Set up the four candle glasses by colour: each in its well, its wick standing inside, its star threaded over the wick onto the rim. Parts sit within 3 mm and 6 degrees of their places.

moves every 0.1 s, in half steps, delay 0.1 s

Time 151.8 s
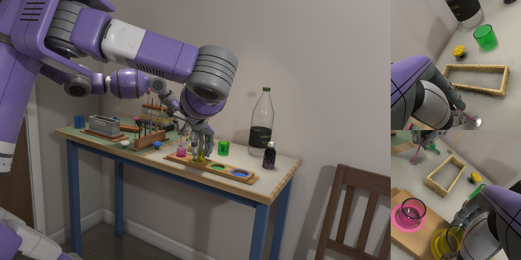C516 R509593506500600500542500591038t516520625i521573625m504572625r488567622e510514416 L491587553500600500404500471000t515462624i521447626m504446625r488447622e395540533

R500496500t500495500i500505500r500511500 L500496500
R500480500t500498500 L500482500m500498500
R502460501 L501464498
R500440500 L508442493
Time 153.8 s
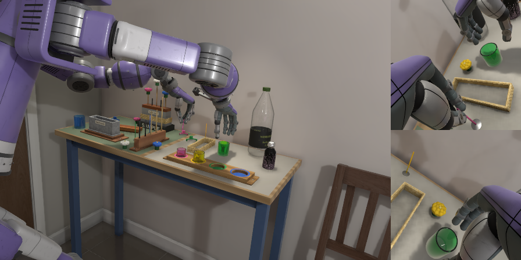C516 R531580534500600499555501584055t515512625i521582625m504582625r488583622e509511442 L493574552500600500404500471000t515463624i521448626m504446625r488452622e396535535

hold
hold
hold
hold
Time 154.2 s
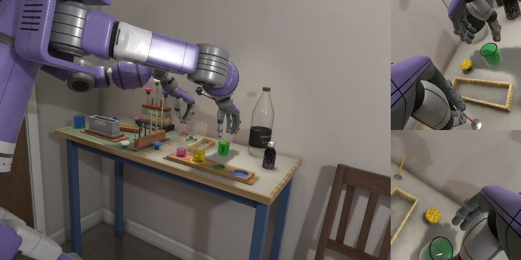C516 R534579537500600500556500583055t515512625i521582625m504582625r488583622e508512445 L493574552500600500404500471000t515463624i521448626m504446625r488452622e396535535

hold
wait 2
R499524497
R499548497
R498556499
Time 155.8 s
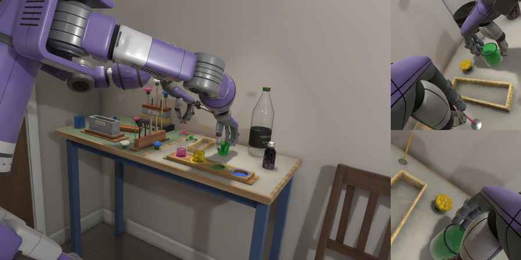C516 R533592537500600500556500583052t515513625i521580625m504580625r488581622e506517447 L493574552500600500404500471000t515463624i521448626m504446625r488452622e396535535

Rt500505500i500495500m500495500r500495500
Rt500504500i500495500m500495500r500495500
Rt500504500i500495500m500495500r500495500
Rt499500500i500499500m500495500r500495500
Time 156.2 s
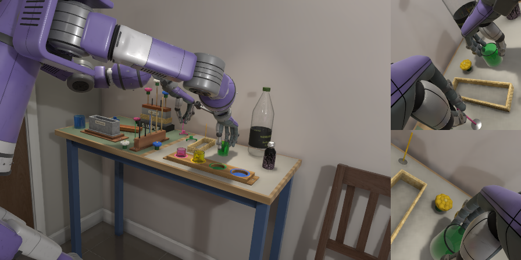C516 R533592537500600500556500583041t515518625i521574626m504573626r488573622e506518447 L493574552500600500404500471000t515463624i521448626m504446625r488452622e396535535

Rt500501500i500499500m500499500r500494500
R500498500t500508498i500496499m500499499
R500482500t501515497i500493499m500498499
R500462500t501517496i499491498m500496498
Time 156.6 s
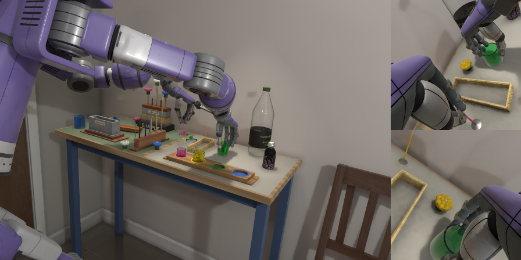C516 R533592536500600500556500583039t515519624i521573625m504573625r488568622e506518447 L493574552500600500404500471000t515463624i521448626m504446625r488452622e396535535

R500440500t501515497i499490498m500495498e513464489
R500434500t501515497i499489498m500494498
R502450501
hold
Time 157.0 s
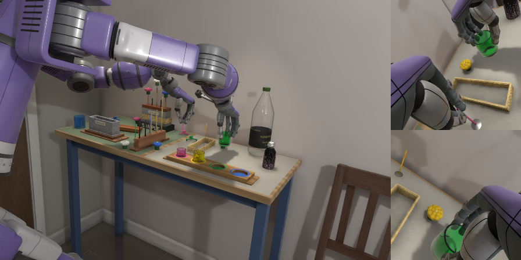C516 R533580537501600500556500583038t515520624i521573625m504573625r488568622e509512445 L493574552500600500404500471000t515463624i521448626m504446625r488452622e396536535

hold
hold
R496504475 L501500478501502498500e495500501
R491506448 L501498454501506498500e492508498
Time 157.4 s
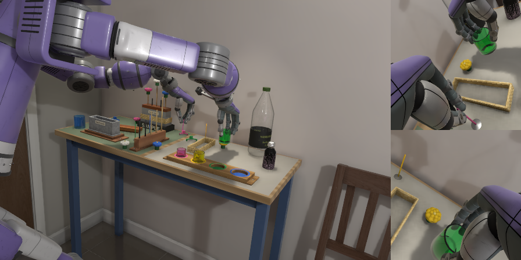C516 R533579537500600500556500583038t515520624i521573625m503573625r488568622e509511445 L493574552500600500404500471000t515463624i521448626m504446625r488452622e396536535

R487508423500502500500 L502498434499510497500
R482510411499504502500 L502498420498514496500
R482510404499504502500 L503498416498516496500
R482512404499504502500 L503498416498514496500
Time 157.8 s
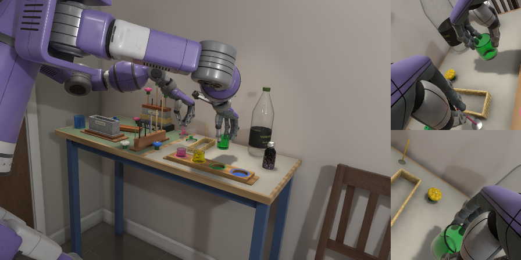C516 R530581521500600500558500582038t515520624i521573625m503573625r488568622e511510431 L493574538503600499402502479000t515463624i521448626m504446625r488452622e395539533

R482512404 L503498416498514496500
R483512407500504500500 L503498419498514496500
R486508425 L502500434498512499500
R490506446499502502500 L502500453498508499500
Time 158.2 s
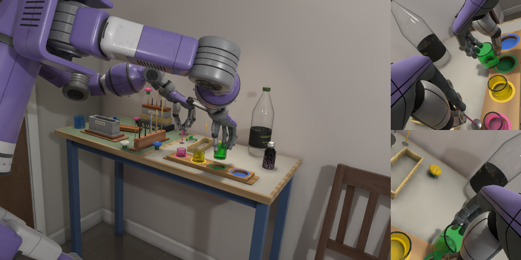C516 R526584501501600500560500580038t515520624i521573625m503573625r488568622e510508413 L494574521505600498401505488000t515463624i521448626m504446625r488452622e395543530

R494504471 L501500475
L501500491
hold
hold
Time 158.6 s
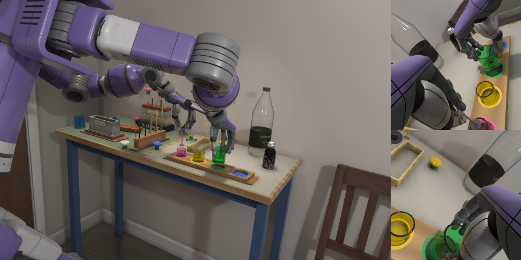C516 R525584496500600500560500580038t515520624i521573625m503573625r488568622e509507406 L494573516505600497401505491000t515463624i521448626m504446625r488452622e396544528

hold
hold
R500508500 L499516502
R498518499 L499534502
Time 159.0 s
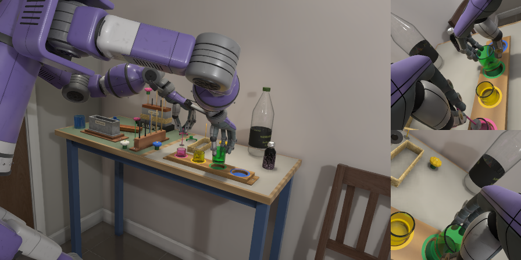C516 R525584496500600500560500580038t515520624i521573625m503573625r488568622e509507406 L494573516505600497401505491000t515463624i521448626m504446625r488452622e396544528

R498526499 L499546502
R501524498 L500540500
R501520498 L500534500
R500514500 L500524500
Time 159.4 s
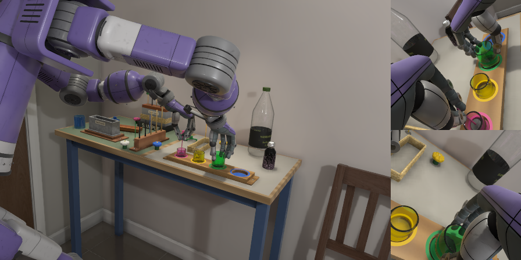C516 R525589496500600500560500580038t515520624i521573625m503573625r488568622e509509407 L494582516505600497401505491000t515463624i521448626m504446625r488452622e394547526

R500510500 L501516498
R500506500 L501510498
hold
hold
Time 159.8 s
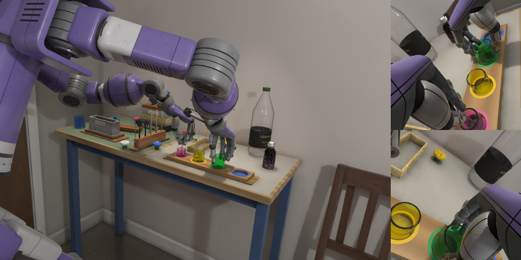C516 R525591496500600500560500580038t515520624i521573625m503573625r488568622e509510408 L494585516505600497401505491000t515463624i521448626m504446625r488452622e394548525

hold
R500502500t500508499i500494499m500497500 Lt500499500i500501500e499494506
Rt500499500i500499500m500499500 L500502500t500499500i500501500
Ri500501500m500501500r500501500 Lt500501500i500499500m500499500r500499500
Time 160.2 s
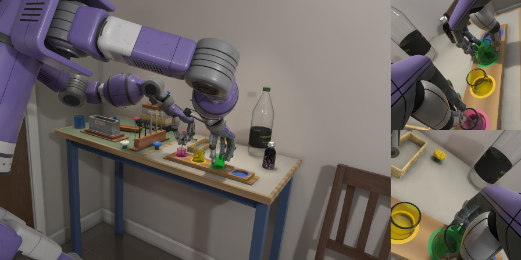C516 R525591496500600500560500580039t515520624i521573625m503573625r488568622e509510408 L494585516505600497401505491001t515463624i521448626m504446625r488452622e394548526

Rt500499500i500502500m500502500r500502500 Lt500502500i500498500m500498500r500498500
Rt500499500i500503500m500503500r500503500 Lt500503500i500497500m500497500r500497500
R500498500t500498500i500503500m500503500r500504500 L500498500t500503500i500496500m500496500r500496500
R500480500t500494500i500506500m500507500r500511500 L500484500t500505500i500491500m500493500r500490500
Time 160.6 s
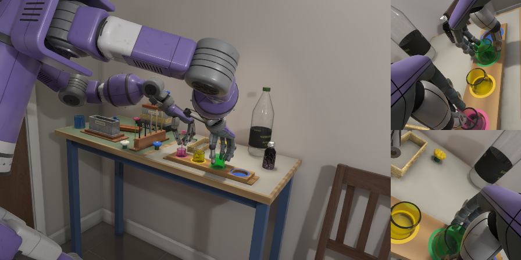C516 R525591496500600500560500580044t515517624i521576626m503576625r488570622e509510408 L494585516505600497401505491005t515465624i521446626m504444625r488450622e394547526

R500458500r500512500 L500468500502500501500t500503500r500492500
R500438500m501504500 L500454500r500492500
R502434501500502500500 L499446502r500495500
R510452506500514500500 L492446509501498503500
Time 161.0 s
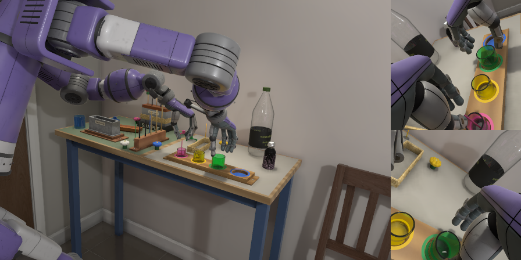C516 R525582496500600500560500580055t515512624i521581626m504582625r488582622e509507406 L494578516505600498401505491016t515468624i521438626m504438625r488440622e395546527

R521476515500530500500 L481448521501494503500r500498500
R526492520500538500500 L467452536501490503500
R526496520500540500500e508500537 L455458550501486503500
R527496518500540500500e507502539 L450458559501484503500
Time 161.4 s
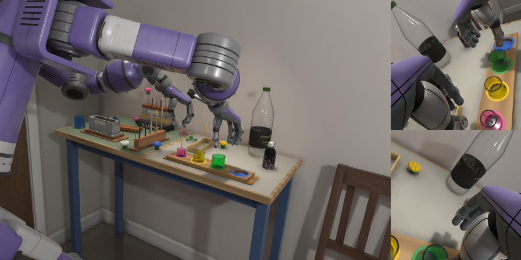C516 R529577499500600500575500566055t515512624i521582625m504582625r488583622e510507409 L489568522503600499401503486016t515469624i521438626m504437625r488437622e394542531

R527494521500540500500 L448458558501484503500
R526496520500540500500 L448458558501484503500
R527496518498540499500 L449460556501484503500
R527494518499540497500 L448460558501484503500
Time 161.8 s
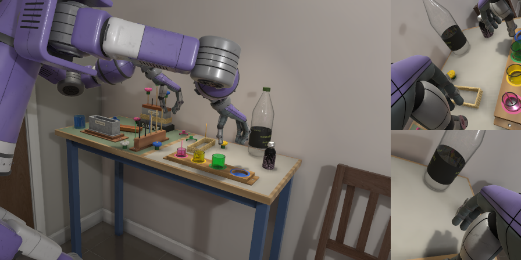C516 R535576502499600500591501542055t515512624i521582625m504582625r488583622e511508417 L478559534502600500403502474016t515469624i521438626m504437625r488437622e386540538

R526494520501538498500 L451460557501486503500e464478530
R526496520500538500500 L450458559501484503500e464476530
R525496517500538500500 L452460555501484503500e466478526
R521496515500532500500 L458466548499488502500
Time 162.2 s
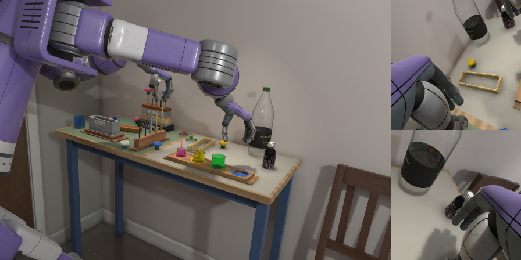C516 R540575506499600500599501515055t515512624i521582625m504582625r488583622e511509427 L468551546501600500407501464016t515469624i521438626m504437625r488437622e379537544

R516496512500524500500 L469476533499492502500
L484488516
R503500502
L500498500
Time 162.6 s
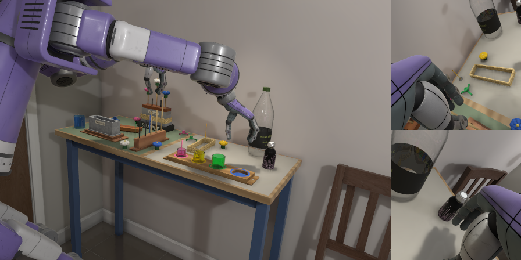C516 R543575508499600500600501501055t515512624i521582625m504582625r488583622e511510433 L463547551500600500409500459016t515469624i521438626m504437625r488437622e374534547

hold
B500500501
B504501509
B510504525
